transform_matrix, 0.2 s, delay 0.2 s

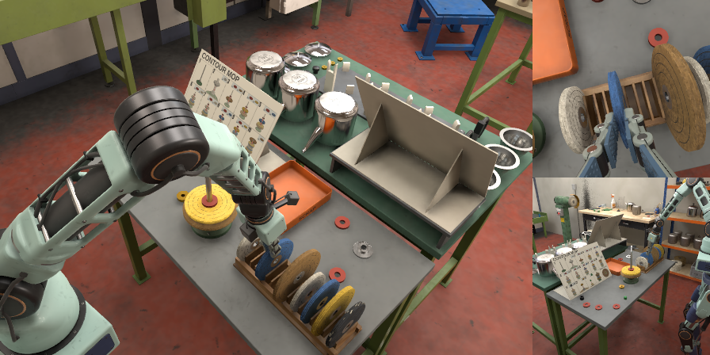R 499 -164 149, 25 -4 -97, -16 -99 0, 11. Base. Camera -34 -514 1046, 57 40 -71, 61 -79 4
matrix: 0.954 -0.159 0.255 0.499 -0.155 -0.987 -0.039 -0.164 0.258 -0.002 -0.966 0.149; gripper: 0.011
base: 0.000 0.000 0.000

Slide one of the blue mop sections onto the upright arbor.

matrix: 0.953 -0.155 0.260 0.499 -0.148 -0.988 -0.047 -0.163 0.264 0.007 -0.965 0.208; gripper: 0.000
